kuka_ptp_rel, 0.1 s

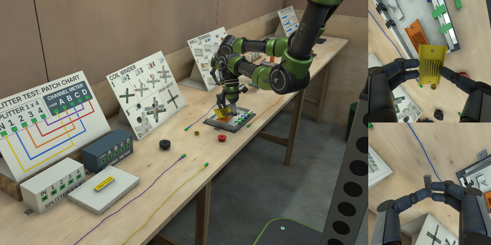R joints -2 19 64 -24 -50 -142, 641 -234 93, 0 -1 -100, -90 44 0, 3, tips 0 -10 129, 12 10 131, -12 10 131. L joints -28 7 81 -3 -110 -4, 460 23 84, 27 -15 -95, -80 51 -31, 35, tips 0 26 129, 12 -26 130, -12 -26 130. Torso joints 812. Base. Camera -170 1295 785, 49 -73 -47, -83 -56 2

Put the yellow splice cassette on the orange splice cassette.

R: GRIP(0.5)
L: PTP_REL {A1 -0.45, A2 0.45, A3 -0.47, A4 -2.09, A5 -0.01, A6 -3.73}
L: GRIP(20.3)
